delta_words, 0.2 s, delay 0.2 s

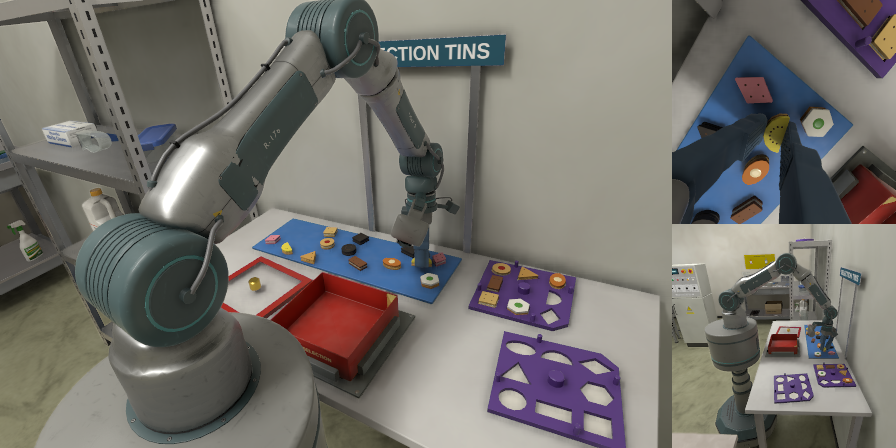R 143 573 824, -3 99 -13, -22 -14 -96, 23. Base. Camera 611, -5 48 88, 99 11 0

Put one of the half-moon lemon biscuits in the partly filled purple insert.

R right 41 up 18 near 22 cw 18 close 3 B500500500
